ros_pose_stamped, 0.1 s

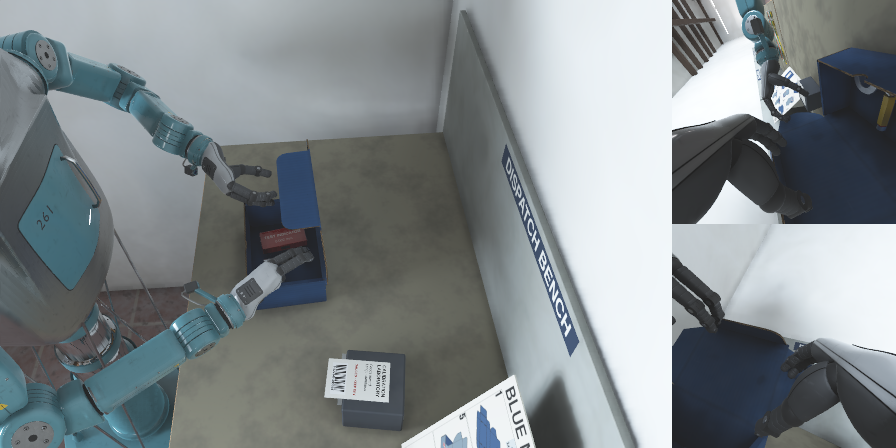R 522 -25 153, 53 67 -53, 64 10 76, 72, tips 15 4 126, 21 91 126, 4 90 125. L 469 144 207, 92 11 -38, -17 98 -14, 71, tips 15 -5 124, 21 -93 125, 4 -88 125. Base. Camera 634 -677 1046, -2 65 -76, 100 -1 -3
right_pose: {position: {x: 0.5222, y: -0.0249, z: 0.1531}, orientation: {x: 0.464, y: 0.740, z: 0.483, w: 0.053}}
right_gripper: {position: 0.0715}
right_thumb: {thumb_x: 0.0150, thumb_y: 0.0044, thumb_z: 0.1264}
right_index: {index_x: 0.0211, index_y: 0.0915, index_z: 0.1255}
right_middle: {middle_x: 0.0044, middle_y: 0.0903, middle_z: 0.1253}
left_pose: {position: {x: 0.4692, y: 0.1441, z: 0.2069}, orientation: {x: -0.108, y: 0.823, z: -0.009, w: 0.558}}
left_gripper: {position: 0.0706}
left_thumb: {thumb_x: 0.0152, thumb_y: -0.0050, thumb_z: 0.1242}
left_index: {index_x: 0.0213, index_y: -0.0929, index_z: 0.1251}
left_middle: {middle_x: 0.0037, middle_y: -0.0883, middle_z: 0.1250}
base: {forward: 0.0000, left: 0.0000, turn_left: 0.000}

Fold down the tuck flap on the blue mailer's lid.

right_pose: {position: {x: 0.5246, y: -0.0345, z: 0.1616}, orientation: {x: 0.460, y: 0.752, z: 0.463, w: 0.086}}
right_gripper: {position: 0.0717}
right_thumb: {thumb_x: 0.0149, thumb_y: 0.0037, thumb_z: 0.1248}
right_index: {index_x: 0.0211, index_y: 0.0925, index_z: 0.1255}
right_middle: {middle_x: 0.0044, middle_y: 0.0886, middle_z: 0.1252}
left_pose: {position: {x: 0.4608, y: 0.1616, z: 0.2097}, orientation: {x: -0.165, y: 0.834, z: -0.050, w: 0.524}}
left_gripper: {position: 0.0694}
left_thumb: {thumb_x: 0.0154, thumb_y: -0.0051, thumb_z: 0.1241}
left_index: {index_x: 0.0213, index_y: -0.0889, index_z: 0.1250}
left_middle: {middle_x: 0.0038, middle_y: -0.0885, middle_z: 0.1250}
base: {forward: 0.0001, left: 0.0002, turn_left: 0.000}
